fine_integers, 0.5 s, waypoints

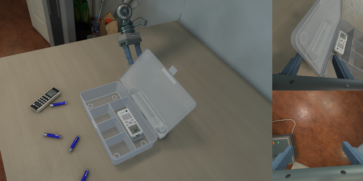R 527 -709 1174, 0 0 -100, 0 -100 0, 110. L 358 631 933, 51 51 -70, 85 -42 32, 66. Camera 1099 731 1566, -67 -6 -74, -25 96 14
52667,-70885,117415,31413,-1,-35,11000,35822,63097,93300,-22619,-16216,-11580,6645

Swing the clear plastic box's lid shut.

52636,-70893,117418,31415,-9,-7,11000,41228,56536,95380,-24831,-10863,-9810,6620
